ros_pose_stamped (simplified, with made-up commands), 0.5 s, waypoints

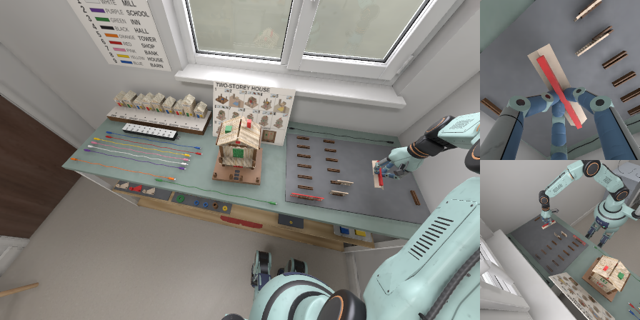R 484 -298 881, 1 3 -100, 90 44 2, 3, tips 0 -9 146, 12 7 148, -6 1 145. Base. Camera 43 224 1478, 53 11 -84, 21 -98 0
pose: {position: {x: 0.4843, y: -0.2983, z: 0.8807}, orientation: {x: -0.530, y: -0.848, z: -0.015, w: 0.004}}
gripper: {position: 0.0032}
thumb: {thumb_x: 0.0000, thumb_y: -0.0086, thumb_z: 0.1459}
index: {index_x: 0.0118, index_y: 0.0075, index_z: 0.1482}
middle: {middle_x: -0.0062, middle_y: 0.0007, middle_z: 0.1452}
base: {forward: 0.0000, left: 0.0000, turn_left: 0.000}

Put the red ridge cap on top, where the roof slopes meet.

pose: {position: {x: 0.4823, y: -0.2885, z: 0.9907}, orientation: {x: -0.530, y: -0.848, z: -0.015, w: 0.005}}
gripper: {position: 0.0000}
thumb: {thumb_x: 0.0000, thumb_y: 0.0031, thumb_z: 0.1397}
index: {index_x: -0.0078, index_y: -0.0056, index_z: 0.1359}
middle: {middle_x: 0.0088, middle_y: -0.0049, middle_z: 0.1361}
base: {forward: -0.0001, left: 0.0002, turn_left: 0.000}
